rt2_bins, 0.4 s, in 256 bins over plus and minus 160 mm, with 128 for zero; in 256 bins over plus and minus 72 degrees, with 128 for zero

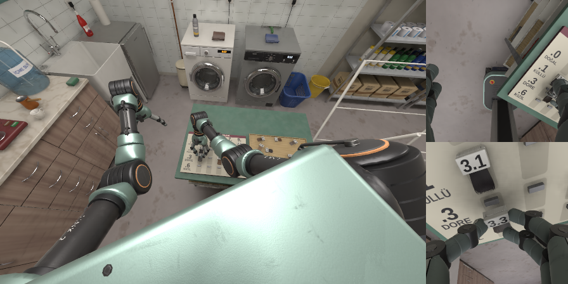R 470 -101 62, -36 20 -91, -68 -73 10, 19, tips 0 -19 146, 12 20 147, -12 14 145. L 616 93 251, 0 0 -100, 0 -100 0, 126, tips 0 75 145, 12 -74 147, -12 -74 147. Base. Head -24 60. Camera 117 -26 829, 45 -20 -87, -41 -91 0

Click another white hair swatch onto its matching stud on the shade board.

0 129 129 128 128 129 127 244 128 126 128 128 129 129 128 129 128 128 128 128 128 128 128 0 128 128 128 128 128 128 128 128 128 128 128 128 128 128
